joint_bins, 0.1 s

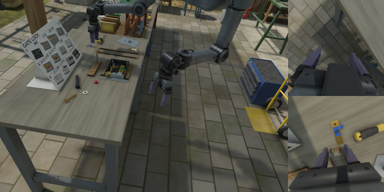R joints 20 22 35 58 -62 -84 -107, 456 -547 72, 0 0 -100, -78 -62 0, 50. L joints -5 0 1 106 2 -91 -3, 441 252 107, 18 0 -98, 0 -100 0, 94. Torso joints 628. Base. Camera 970 837 761, -46 -61 -64, -84 54 10

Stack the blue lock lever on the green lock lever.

131 135 117 114 138 141 117 135 128 128 128 128 128 128 128 255 128 128 128 128
